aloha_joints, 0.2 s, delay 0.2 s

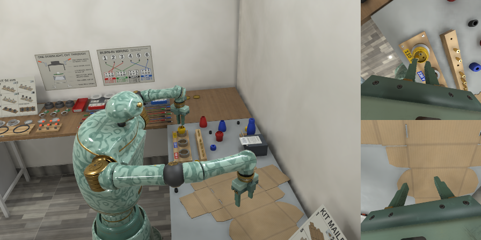R joints 113 5 -108 38 -105 105 -140, 681 -117 110, 0 0 -100, 68 73 0, 66. L joints 119 116 -93 129 138 -128 -55, 281 498 109, 0 0 -100, 91 -41 0, 21. Torso joints 207. Base. Camera 658 -1069 1045, -20 84 -49, 98 20 -6
[2.084, 2.032, -1.617, 2.258, 2.403, -2.242, -0.958, 0.19, 1.978, 0.087, -1.878, 0.659, -1.824, 1.836, -2.435, 0.60, 0.207, 0.000, 0.000, 0.000]

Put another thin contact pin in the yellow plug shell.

[2.008, 1.715, -1.644, 2.025, 2.307, -2.081, -0.551, 0.19, 1.979, 0.090, -1.877, 0.665, -1.824, 1.835, -2.431, 0.60, 0.207, 0.000, 0.000, 0.000]
